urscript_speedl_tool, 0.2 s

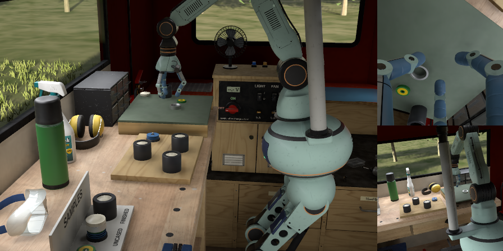R -77 465 1712, 0 100 0, -99 0 11, 49, tips 0 -32 146, 28 16 147, -28 16 146. Base. Camera 609, 0 33 94, 100 0 0

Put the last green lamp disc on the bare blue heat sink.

speedl(in_tool([-0.234, -0.035, 0.007, 0.00, 0.00, 0.00]), a=5)
rq_move(167)
set_thumb([0.000, 0.000, 0.000])
set_index([0.000, 0.000, 0.000])
set_middle([0.000, 0.000, 0.000])
set_base([0.000, 0.000, 0.00])
